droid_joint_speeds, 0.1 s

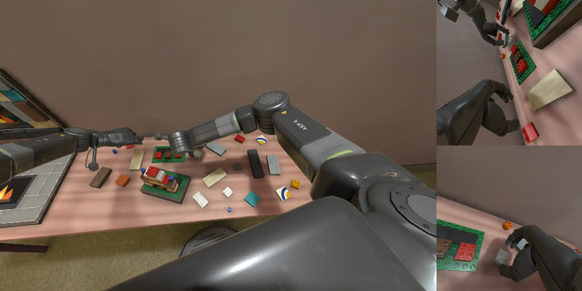R joints 73 14 -107 86 -139 88 -56, 489 -65 52, 1 0 -100, 79 -62 0, 43, tips 15 18 124, 23 76 126, 6 76 126, -10 40 65, -21 39 59. L joints 84 31 -129 56 1 31 38, 619 203 69, 54 -6 -84, 9 100 -1, 43, tips 14 -18 124, 24 -75 125, 7 -76 126, -10 -41 66, -21 -39 60. Torso joints 380. Base. Head -20 54. Camera 63 -24 663, 55 -20 -81, -34 -94 0

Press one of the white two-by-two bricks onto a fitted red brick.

[-0.02, 0.01, 0.00, -0.02, 0.00, -0.02, 0.03, 0.55, 0.000, 0.000, 0.000, 0.000, 0.000, 0.000, 0.000, 0.000, 0.000, 0.000, 0.000, 0.000, 0.000, 0.000, 0.000, 0.00, 0.00, 0.00, 0.00, 0.00, 0.00, 0.00, 0.55, 0.000, 0.000, 0.000, 0.000, 0.000, 0.000, 0.000, 0.000, 0.000, 0.000, 0.000, 0.000, 0.000, 0.000, 0.000, 0.000, 0.000, 0.000, 0.00, 0.00, 0.00]
